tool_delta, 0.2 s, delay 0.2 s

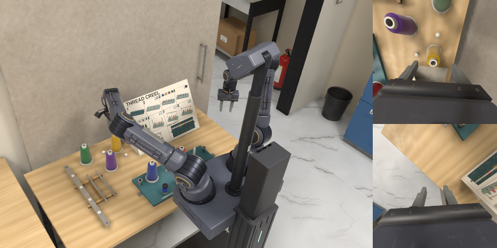R 303 1256 1642, 0 100 -1, -100 0 3, 43. L -291 1297 1468, 0 100 0, -62 0 79, 85. Base. Camera 1436, 4 64 77, 100 -7 0

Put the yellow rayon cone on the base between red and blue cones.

R500500500500500500500 L500495537 B500500500
